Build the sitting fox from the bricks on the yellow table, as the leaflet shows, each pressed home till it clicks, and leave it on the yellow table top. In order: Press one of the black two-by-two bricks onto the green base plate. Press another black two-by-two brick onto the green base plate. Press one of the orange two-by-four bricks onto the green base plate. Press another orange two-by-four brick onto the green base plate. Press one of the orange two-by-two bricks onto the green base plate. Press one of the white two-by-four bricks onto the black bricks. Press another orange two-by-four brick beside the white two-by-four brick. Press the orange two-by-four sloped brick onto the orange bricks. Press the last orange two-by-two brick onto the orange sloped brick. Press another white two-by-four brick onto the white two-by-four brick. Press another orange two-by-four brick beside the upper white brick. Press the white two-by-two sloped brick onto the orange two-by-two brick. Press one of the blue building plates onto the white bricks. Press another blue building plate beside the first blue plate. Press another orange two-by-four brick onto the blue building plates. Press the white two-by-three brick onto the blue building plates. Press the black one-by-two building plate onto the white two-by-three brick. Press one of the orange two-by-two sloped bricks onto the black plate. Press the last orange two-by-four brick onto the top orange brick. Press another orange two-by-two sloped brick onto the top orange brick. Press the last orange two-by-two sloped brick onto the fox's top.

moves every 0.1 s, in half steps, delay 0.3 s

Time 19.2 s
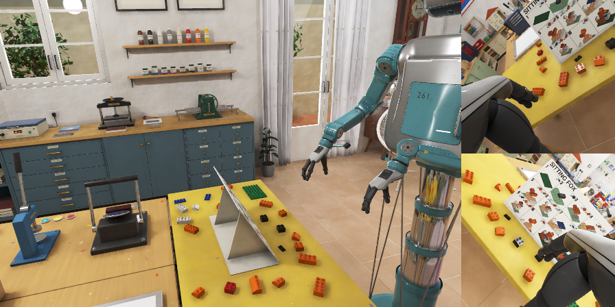C519 R597639558500600500410500456096t515488623i521606624m504606625e675568609 L631637484500600500590500544096t515512623i521394624m504394625e713590451

hold
R507480507500490500500 L501496478500510500500t500494501i500506501m500506500
R522448517500472500500 L500490446500524500500t500489501i500511501m500512500
R535420526500456500500 L502484412500536500500t500489501i500512501m500512500
R543404529500446500500e455348592 L507480390500542500500t500488500i500512500m500512500
R541402525500446498500e472360567 L509478386500538500500t500488500i500511500m500512500
R538410522500450498500e519422530 L512478397500530500500t500488500i500511500m500512500
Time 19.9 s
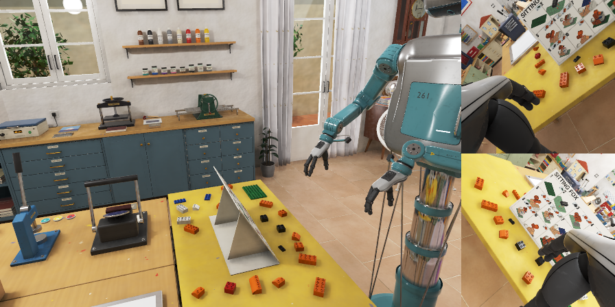C519 R601629562500600500419500441096t515488623i521606624m504606625e671555620 L631636474500600500595500530082t515502624i521405626m504404625e715589439

R535414524500452498500e562482503 L515480403500524500500t500488500i500511500m500512500
R539406529500448500500e578512489 L522480398500520500500t500493500i500503500m500501500
R545396531500442500500e567524481 L529476387500516500500t500501500i500501500m500501500
R547394532500440498500e545534479 L536476383502510498500t500498500i500502500m500503500
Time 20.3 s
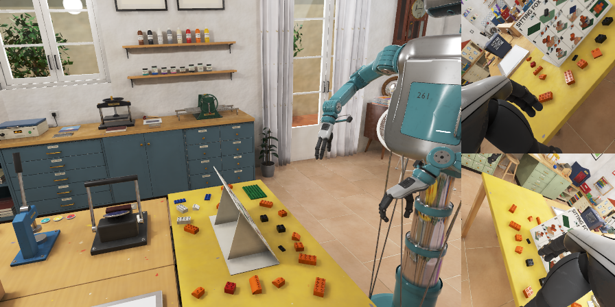C519 R609610567500600501446501416096t515488623i521606624m504606625e674537628 L634631451500600500600500507054t515488624i521419626m504419625e721582414

R546392534498440498500e521544476 L539476384t500492499i500507499m500505499
R546392534498440498500e495552477 L545476386500496500500t500499500i500502500m500502500
R546394535500440498500e473538489 L553476389500490500500t500496500i500503500m500502500
R546394535502442498500 L556476394500482500500t500502500i500499500m500501500
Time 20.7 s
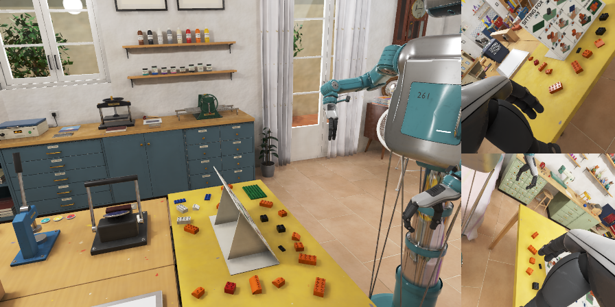C519 R619588573499600500485500401096t515488623i521606624m504606625e684543624 L641626427500600500600500499046t515484624i521423625m504422625e730567395

R545396533502442498500 L560478394500474500500m500501500
R539412529500450498500 L566478399500466498500t500501500
R530432522500462498500 L569478405498464498500i500499500
R517462514500478498500 L559482422498466500500
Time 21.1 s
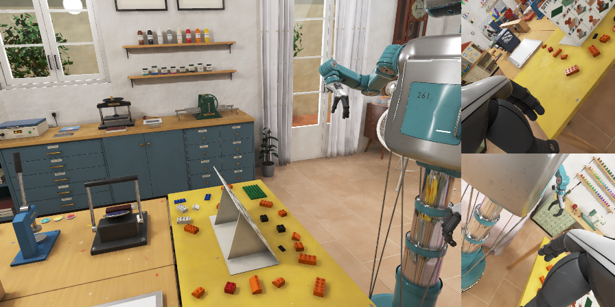C519 R628566580499600500527500404096t515488623i521606624m504606625e679545624 L653621405499600500599501511043t515483624i521424625m504424625e743550385

L545486443500472500500
L524492468500484500500
R500500500
hold
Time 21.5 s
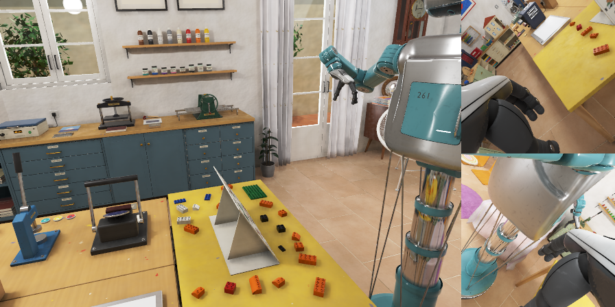C519 R632556583499600500544500410096t515488623i521606624m504606625e674543626 L665617388500600500594500534044t515483624i521424625m504424625e750533381

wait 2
B500499500
B502494499
B503487498
B505480496
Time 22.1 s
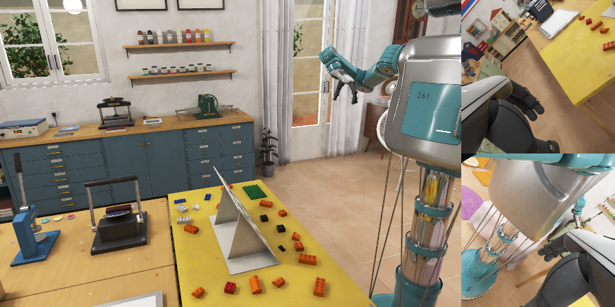C519 R632556583500600500544500410096t515488623i521606624m504606625e674542626 L666616387500600500593500536044t515483624i521424625m504424625e750531381

B507474495
B508467495
B509461494
B511456492
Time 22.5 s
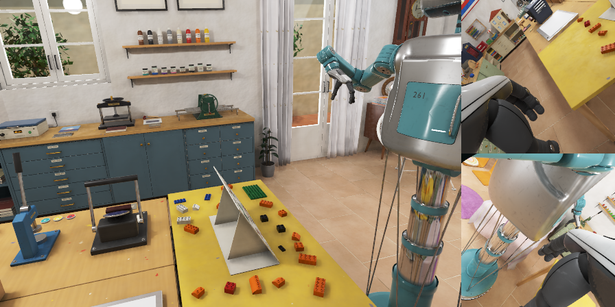C519 R628556590500600500543500410096t515488623i521606624m504606625e670542633 L659616394500600500594500535044t515483624i521424625m504424625e743532387

B512452491
L498500502 B513447491
B514442490
B515439490
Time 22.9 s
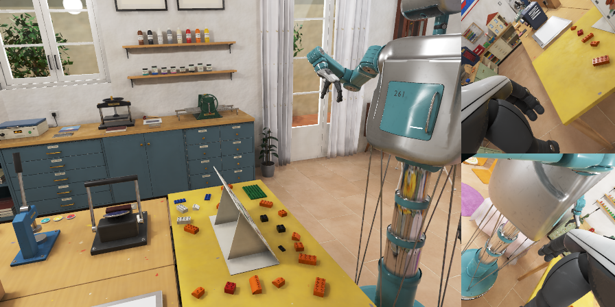C519 R619556604499600500541500409096t515488623i521606624m504606625e661542648 L647616407500600500594500533044t515483624i521424625m504424625e728532401

B516436489
B517434489
B517432488
B517431488
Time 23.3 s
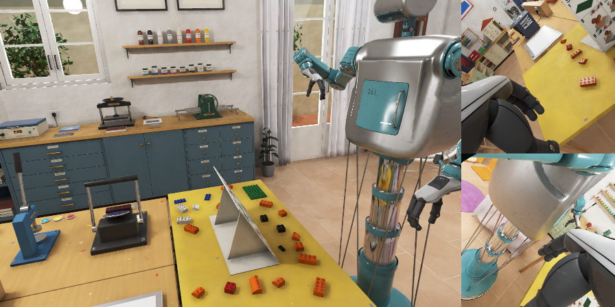C519 R605556627500600500539500408096t515488623i521606624m504606625e648542671 L627617429500600500595500530044t515483624i521424625m504424625e708532421

B517430488
B517430488
B516431488
B516433488
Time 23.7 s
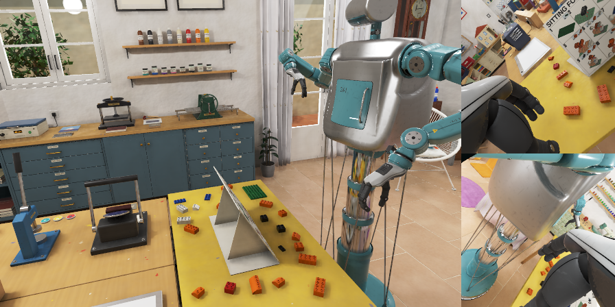C519 R588556658500600500535500406096t515488623i521606624m504606625e634542697 L601617459500600500596500526044t515483624i521424625m504424625e685532445

B516436489
B516439490
B515442490
B513445490
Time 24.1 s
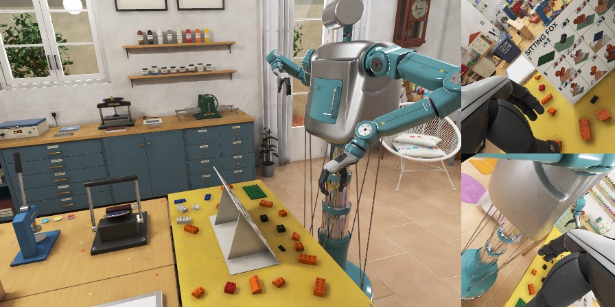C519 R575557682500600500532500405096t515488623i521606624m504606625e622542722 L583616484500600500597500523044t515483624i521424625m504424625e663532469

B512449491
B511455492
B510461493
B508466494
